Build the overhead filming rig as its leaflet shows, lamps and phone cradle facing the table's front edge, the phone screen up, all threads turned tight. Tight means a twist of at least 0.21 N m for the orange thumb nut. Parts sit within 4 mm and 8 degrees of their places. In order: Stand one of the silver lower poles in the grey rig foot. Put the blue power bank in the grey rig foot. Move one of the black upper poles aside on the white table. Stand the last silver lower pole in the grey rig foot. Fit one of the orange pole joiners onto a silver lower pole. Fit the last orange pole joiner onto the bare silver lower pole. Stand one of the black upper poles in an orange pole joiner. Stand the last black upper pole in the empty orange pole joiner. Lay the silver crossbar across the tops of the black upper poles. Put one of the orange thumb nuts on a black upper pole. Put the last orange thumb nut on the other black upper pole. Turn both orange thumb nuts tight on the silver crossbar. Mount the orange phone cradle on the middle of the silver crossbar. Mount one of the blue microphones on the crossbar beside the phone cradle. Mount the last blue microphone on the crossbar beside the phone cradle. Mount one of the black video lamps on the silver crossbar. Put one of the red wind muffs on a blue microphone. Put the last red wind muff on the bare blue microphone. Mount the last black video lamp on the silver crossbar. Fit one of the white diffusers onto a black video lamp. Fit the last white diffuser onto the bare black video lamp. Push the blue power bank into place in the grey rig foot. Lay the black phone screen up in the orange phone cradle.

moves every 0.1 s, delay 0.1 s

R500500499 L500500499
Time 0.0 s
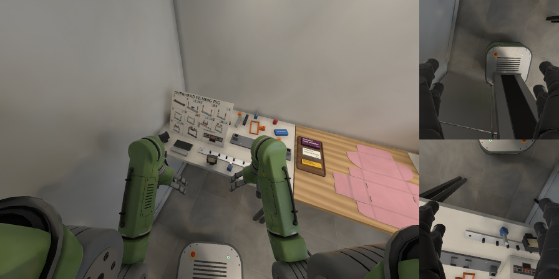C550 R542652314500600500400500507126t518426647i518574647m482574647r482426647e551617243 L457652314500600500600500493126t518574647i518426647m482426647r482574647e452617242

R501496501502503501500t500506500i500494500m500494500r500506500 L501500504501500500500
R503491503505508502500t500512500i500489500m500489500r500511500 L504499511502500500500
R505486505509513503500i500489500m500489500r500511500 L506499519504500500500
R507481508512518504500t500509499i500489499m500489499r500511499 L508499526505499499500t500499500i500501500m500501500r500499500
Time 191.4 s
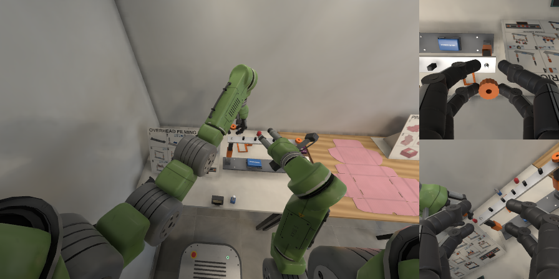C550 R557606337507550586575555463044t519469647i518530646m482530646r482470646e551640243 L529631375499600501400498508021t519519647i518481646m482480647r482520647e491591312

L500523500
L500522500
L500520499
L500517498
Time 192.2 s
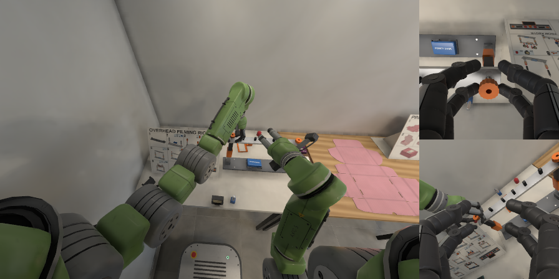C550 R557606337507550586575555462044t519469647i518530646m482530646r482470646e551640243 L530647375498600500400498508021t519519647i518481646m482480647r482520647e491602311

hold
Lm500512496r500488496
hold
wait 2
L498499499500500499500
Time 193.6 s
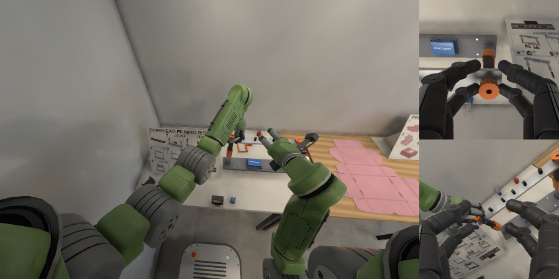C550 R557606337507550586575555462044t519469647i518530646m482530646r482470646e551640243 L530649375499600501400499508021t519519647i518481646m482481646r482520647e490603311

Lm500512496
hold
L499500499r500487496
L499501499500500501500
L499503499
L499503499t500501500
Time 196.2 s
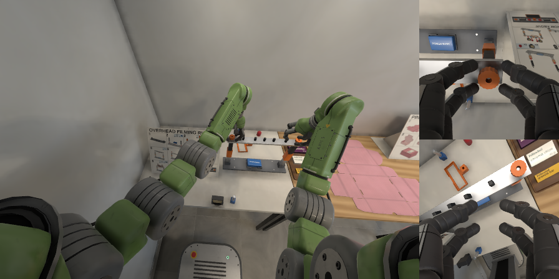C550 R599634364498596527586516451028t518478646i518522646m482522646r482478647e573610288 L530650380500600500400500508029t519523646i518478647m482478647r482522647e491600314

R531520521484496497500
R525516518487496497500
R518512513490497497500
R511507508494498498500
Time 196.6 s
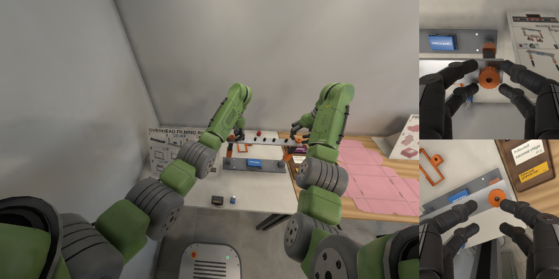C551 R612643372498600504589503455028t518478646i518522646m482522646r482478647e580597303 L530650379500600500400499508029t519523646i518478647m482478647r482522647e490600313

R504503503
R500501500500500499500
hold
R498499499500500499500
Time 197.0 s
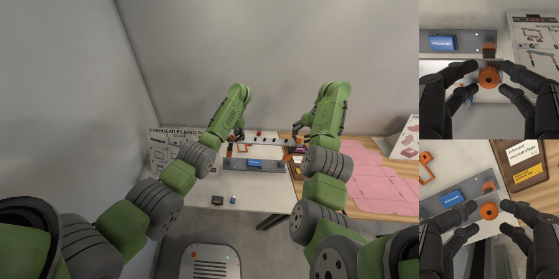C550 R615644374499600500590501456028t518478646i518522646m482522646r482478647e581596305 L530650379500600500400500508029t519523646i518478647m482478647r482522647e490600313

R499499499
hold
R499502498
R498508497
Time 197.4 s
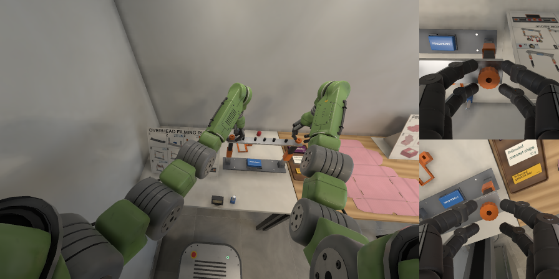C550 R615644374500600500590500456028t518478646i518522646m482522646r482478647e581596305 L530650379500600500400499508029t519523646i518478647m482478647r482522647e490600313

R498511497
R498512497
R498509498501487499500 L498499498500488499500
R499504498501468499500 L498499498500470499500
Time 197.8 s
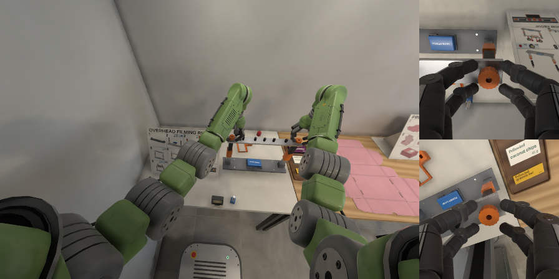C550 R615649374500600500590500456028t518478646i518522646m482522646r482478647e581599305 L530650379500600500400499508029t519523646i518478647m482478647r482522647e490600313

R498499498500468500500 L498499498500458500500
R499498498500484500500 L498499498500455500500
L499500498500455500500
L499499498500454500500
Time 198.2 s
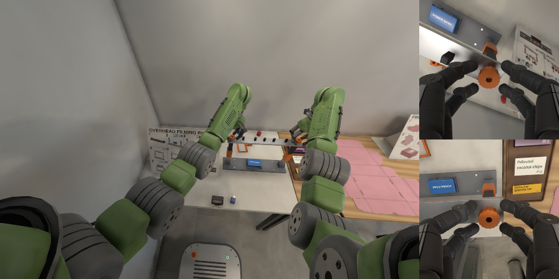C550 R615650374500600500600500491028t518478646i518522646m482522646r482478647e580598304 L530650379500600500415500448029t519523646i518478647m482478647r482522647e491602314

L498499498500455500500
L498499498500455499500
L498499498500455499500
L498498499500455500500
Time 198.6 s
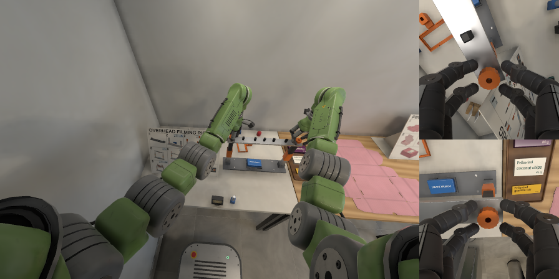C550 R615650373500600500600500491028t518478646i518522646m482522646r482478647e580598304 L530650379500600500466500406029t519523646i518478647m482478647r482522647e490603314

L498499498500466500500
L498499498500485500500
L498500498
Rr500501500 L498499498500500500500i500501500r500499500
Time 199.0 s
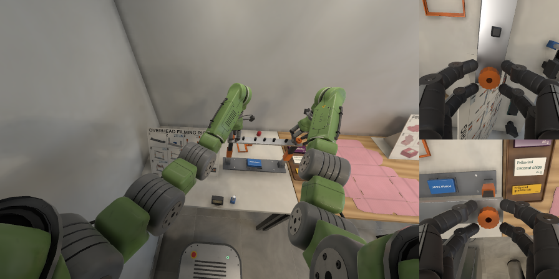C550 R615650373500600500600500491028t518478646i518522646m482522646r482478647e580598304 L530650379500600500505500400029t519523646i518478647m482478647r482522647e491603314

Rt500504500i500496500m500496500r500505500 Lt500495500i500505500m500505500r500495500
hold
Rt500505500m500495500r500505500 Li500505500m500505500r500495500
Rt500505500i500496500m500495500r500505500 Lt500495500i500505500m500505500r500495500
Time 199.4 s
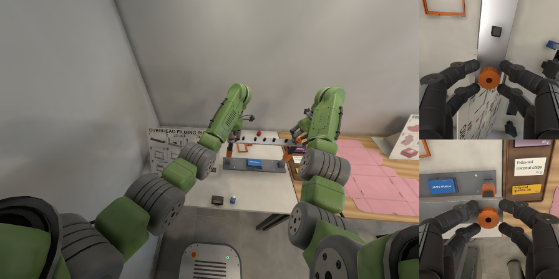C550 R615650373500600500600500491022t518481646i518519646m482519646r482481647e580598304 L530650379500600500505500400021t519518646i518481647m482481647r482518647e491603314

Rt500504500i500496500m500495500r500505500 Lt500495500i500505500m500505500r500495500
Rt500504500i500496500m500495500r500505500 Li500505500m500505500r500495500
Rt500504500i500496500m500495500r500505500 Lt500495500i500505500m500505500r500495500
Rt500504500i500496500m500495500r500505500 Lt500495500i500505500m500505500r500495500
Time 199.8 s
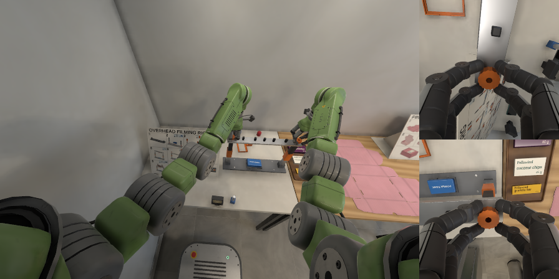C550 R615650373500600500600500491013t518486646i518515646m482514646r482486647e580598304 L530651379500600500505500400011t519513646i518487647m482487647r482513647e491603314

Rt500504500i500496500m500495500r500506499 Li500505500m500505500r500495500
Rt500504500i500496500m500495500r500501499 Lt500501500i500501500m500505500r500495500
Rt500505500i500501500m500499500 Lt500498499i500503499m500502499r500498499
Rt500502499i500496498m500496498r500506498 Lt500493497i500509496m500508496r500492496
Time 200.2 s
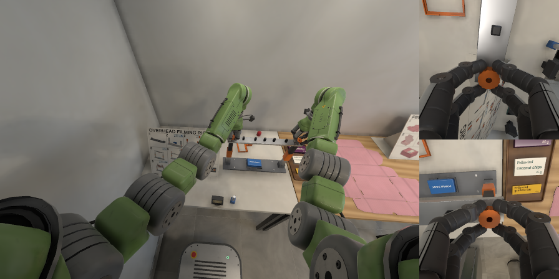C550 R615650373500600500600500491007t518490647i518512647m482511647r482489647e580598304 L530650379500600500504500400007t519511647i518489647m482489647r482510647e491603314

Rt500506497i500490496m500490495r500513495 L499499499t500489496i500513494m500512494r500488494
Rt500506496i500487494m500487494r500514494 Lt500491496
R498499498500514500500t500507497i500488495r500512495 L498498498500514500500i500512495
R498498498500536500500m500490496r500508497 L498498498501536500500m500509496r500491496
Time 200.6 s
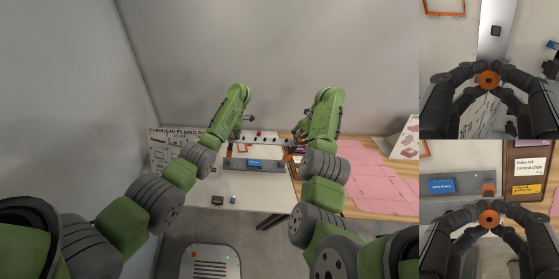C550 R615650373500600500599500488002t519492646i518510645m482507645r482493645e580599304 L530651379500600500502500400003t519509646i518490646m482493646r482507646e491603314

R498498498500550500500 L498498498501550499500m500509496r500491496
R499498499501554500500t500507497m500490496r500509497 L498498497500554500500t499492497i500513494m500510495r500490495
R498498499501555500500t500508497i500489496m500488495r500511496 L498498498500555500500t499491496i500514493m500511494r500488494
R499498498500554500500t500509496i500488495m500487494r500513495 L499498498500555500500t499490496i500516493m500513494r500486494
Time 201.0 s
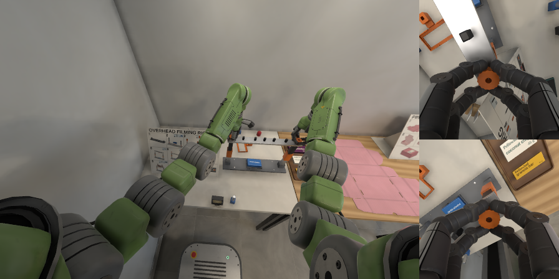C550 R615650373500600500574500432001t519492646i518509645m482507646r482493646e581601304 L530651379500600500443500418003t519509646i518490646m482493645r482507646e490603314

R499498498500554500500t499509495i500487494m500486493r500513494 L499498498500554500500t499490495i500517492r500486493
R499498498500555500500t499510495i500486494m500485493r500514494 L499498498501554500500m500513494
R498498498500555500500 L498498498501554500500
R498498498500554499500 L498498498500555500500i500514493
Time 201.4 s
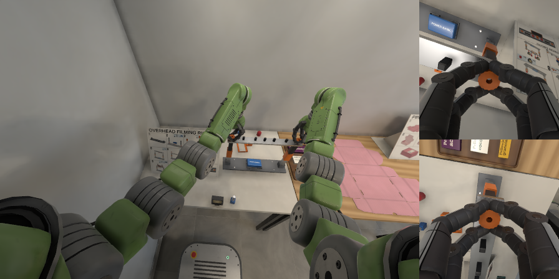C551 R615650373500600500491500400000t519494645i518508645m482507646r482494646e581605305 L530651379500600500400500495000t519506645i518493646m482494645r482507645e490601313

R498498498501554499500 L498498498500555500500
R499498498501554500500 L498498498500554500500
R499498498500555500500 L498498498501554500500
R499498498500555500500 L498498498501555500500
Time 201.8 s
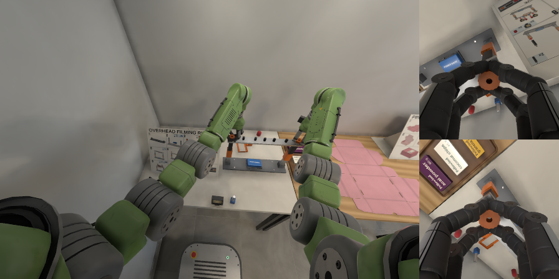C550 R615650373500600500421501438000t519493645i518507645m482507646r482494646e581607306 L530651379500600500428500569000t519506645i518493645m482494645r482507645e490599313

R498498498500554500500 L498498498500555500500
R498498498500554500500 L498498498500554500500e500487503
R498498498501554500500 L498498498500554500500
R498498498501555500500 L498499498501555500500
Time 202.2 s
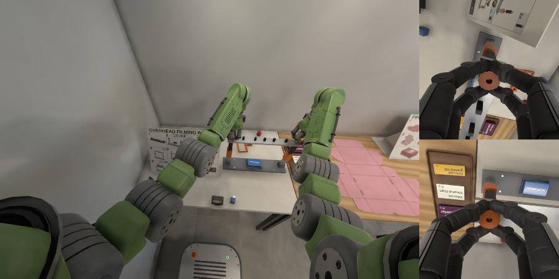C550 R615651373500600500400500504000t519493645i518507645m482507646r482494646e581609306 L530651379500600500490500600000t519506645i518493645m482494645r482507645e490596313

R498498498500555500500 L498499498501555500500
R499498498500554500500 L498499498500554500500
R499498498501554500500i501488495 L499498498500554500500
R498498498501555500500e501501501 L498498498501554500500e501494502
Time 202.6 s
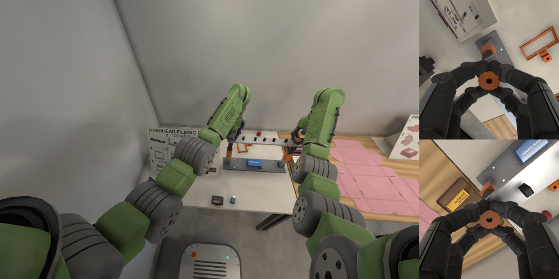C550 R615651373501600500442500582000t519493645i518507645m482507646r482494646e582611306 L530651379500600500573500568000t519506645i518493645m482494645r482506645e490592313

R498498498500555500500e500498502 L498498498501555500500e500499502
R498499498500554500500 L498498498500555500500
R498499498501554500500i501488495m501484493e501499502 L499498498500555500500e501499503
R498498498501555500500 L499499498500555499500
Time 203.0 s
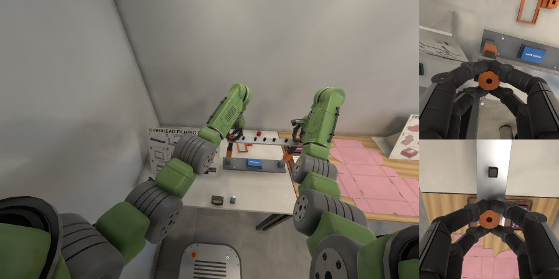C550 R615651374501600500510500599000t519493645i518507645m482507646r482494646e582610307 L530651379500600500600500504000t519506645i518493645m482494645r482506645e490591313

R499498498501555500500e502499501 L498499498500554499500e500498502
R499499498501554500500e502499501 L498499499501554500500e500500502
R498499498500540500500 L498499499501540500500
R498498498500519500500 L498499498500519500500
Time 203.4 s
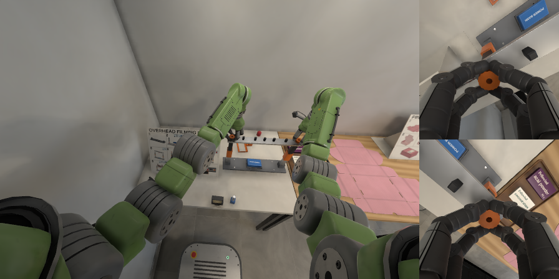C550 R615651374501600500579499561000t519493645i518507645m482506646r482494646e582611307 L530651379500600500572500430000t519506645i518493645m482494645r482506645e490591313

Rt499508497i501491496m501487494r501511495 Lt499494498i500512495m500510496r500489495
Rt499506497i501493497m501489495r501509496 Lt499496498i500509496m500508497r500491496
Ri501493497m501489495r501509496
Ri501493497m501489495r501509496
R498498497i501493497m501489495r501509496 Lm500508496
R497498496 L498498497
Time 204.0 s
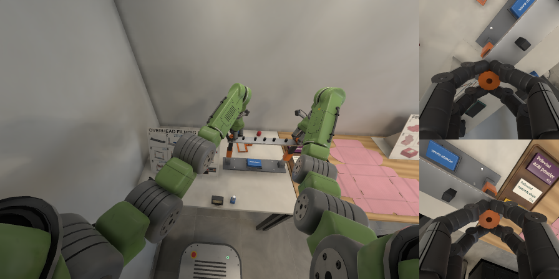C550 R615651374500600500588500547000t519493646i518508645m482507646r482494646e582611307 L530651379500600500559500419000t519507645i518492646m482494645r482507646e490591313

Ri500491496r500511495
hold
R498497498
hold
Rt500506497m500490495
Rt500503498i500495497m500494496r500506496 Lt499499499i500505497m500504498r500495497
